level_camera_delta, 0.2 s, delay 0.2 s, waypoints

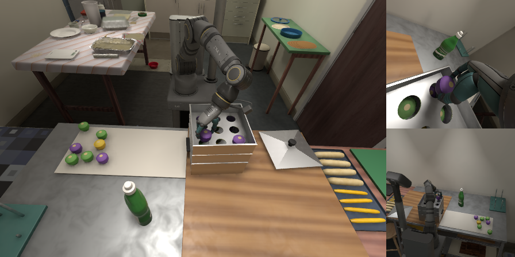R 62 461 408, 0 100 0, -88 0 -48, 27, tips 13 11 104, 12 65 105, 5 37 54. Base. Camera 1554, 3 73 68, 100 -4 0

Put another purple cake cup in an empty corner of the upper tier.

R500506500500500500486t500508499i500493499m500500500 B500499500
